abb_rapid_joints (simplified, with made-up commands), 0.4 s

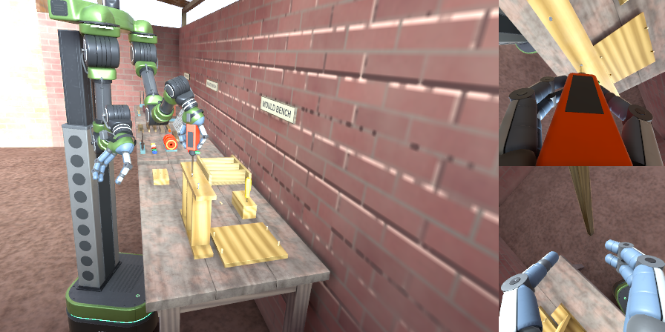R joints 55 -12 138 0 -69 135, 261 -589 359, -14 -59 -80, -92 37 -11, 70, tips 0 -44 146, 12 42 147, -12 43 147. L joints -57 38 86 -25 -91 -147, 459 -275 403, 1 -1 -100, 96 -27 2, 35, tips 0 26 144, 12 -27 145, -12 -27 146. Torso joints 749. Base. Camera 723 -1503 745, -2 95 -31, 100 5 8
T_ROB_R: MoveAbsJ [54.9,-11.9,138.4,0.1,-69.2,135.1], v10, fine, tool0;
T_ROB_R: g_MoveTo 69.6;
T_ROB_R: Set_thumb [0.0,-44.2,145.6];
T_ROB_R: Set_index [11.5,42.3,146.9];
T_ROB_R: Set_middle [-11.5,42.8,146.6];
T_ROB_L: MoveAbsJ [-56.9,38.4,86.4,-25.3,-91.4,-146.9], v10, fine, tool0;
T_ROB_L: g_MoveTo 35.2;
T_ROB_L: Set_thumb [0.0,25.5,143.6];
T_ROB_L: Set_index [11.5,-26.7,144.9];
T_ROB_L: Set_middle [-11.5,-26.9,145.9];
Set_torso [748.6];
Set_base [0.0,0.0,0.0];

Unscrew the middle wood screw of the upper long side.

T_ROB_R: MoveAbsJ [54.7,-11.7,138.3,0.0,-69.3,135.2], v10, fine, tool0;
T_ROB_R: g_MoveTo 69.8;
T_ROB_R: Set_thumb [0.0,-43.9,145.6];
T_ROB_R: Set_index [11.5,42.6,147.0];
T_ROB_R: Set_middle [-11.5,42.6,146.5];
T_ROB_L: MoveAbsJ [-56.9,37.7,85.8,-25.4,-90.6,-145.9], v20, fine, tool0;
T_ROB_L: g_MoveTo 20.5;
T_ROB_L: Set_thumb [0.0,-6.3,128.7];
T_ROB_L: Set_index [11.5,-0.9,136.7];
T_ROB_L: Set_middle [-11.5,0.6,136.8];
Set_torso [747.8];
